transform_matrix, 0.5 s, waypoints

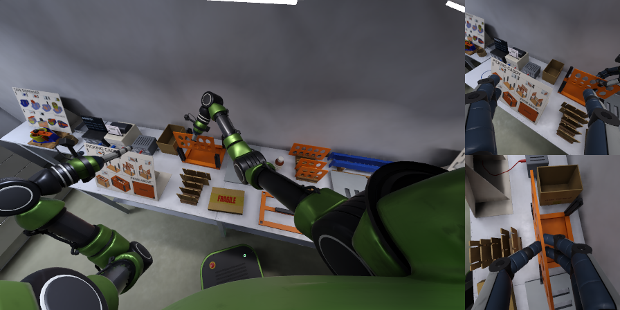R 714 40 296, 32 36 -88, 86 -50 11, 0, tips 0 -8 143, 12 7 146, -12 6 145. L 525 334 488, 84 0 -54, 0 -100 0, 126, tips 0 75 145, 12 -74 147, -12 -74 147. Base. Camera 106 -16 922, 57 -14 -81, -24 -97 0
right matrix: 0.401 0.859 0.320 0.714 0.789 -0.501 0.356 0.040 0.466 0.109 -0.878 0.296; gripper: 0.000; thumb: 0.000 -0.008 0.143; index: 0.012 0.007 0.146; middle: -0.012 0.006 0.145
left matrix: 0.536 -0.003 0.844 0.525 -0.003 -1.000 -0.001 0.334 0.844 -0.002 -0.536 0.488; gripper: 0.126; thumb: 0.000 0.075 0.145; index: 0.012 -0.074 0.147; middle: -0.012 -0.074 0.147
base: 0.000 0.000 0.000

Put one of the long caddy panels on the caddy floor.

right matrix: 0.393 0.843 0.366 0.715 0.779 -0.517 0.354 0.040 0.488 0.146 -0.860 0.290; thumb: 0.000 0.019 0.127; index: 0.012 -0.020 0.129; middle: -0.012 -0.021 0.128
left matrix: 0.536 -0.003 0.844 0.525 -0.003 -1.000 -0.001 0.334 0.844 -0.001 -0.536 0.488
